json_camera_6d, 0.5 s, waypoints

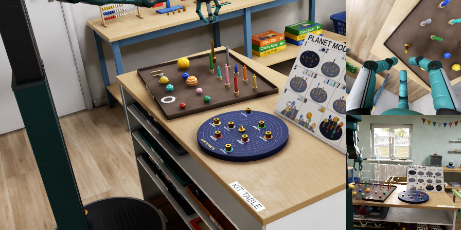R 171 -436 1968, 20 83 52, -83 42 -37, 29, tips 0 -23 153, 20 11 152, -20 11 152. Base. Camera 755, -12 -88 -46
{"arm": {"position": [0.171, -0.436, 1.968], "rotation": [0.528, 0.353, -0.772, -0.826, 0.423, -0.372], "gripper": 0.029, "thumb": [0.000, -0.023, 0.153], "index": [0.020, 0.011, 0.152], "middle": [-0.020, 0.011, 0.152]}, "base": [0.000, 0.000, 0.000]}

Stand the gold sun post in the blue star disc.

{"arm": {"position": [0.180, -0.360, 2.005], "rotation": [0.536, 0.357, -0.765, -0.822, 0.428, -0.376], "gripper": 0.030, "thumb": [0.000, -0.023, 0.153], "index": [0.020, 0.011, 0.152], "middle": [-0.020, 0.011, 0.152]}, "base": [0.000, 0.000, 0.000]}
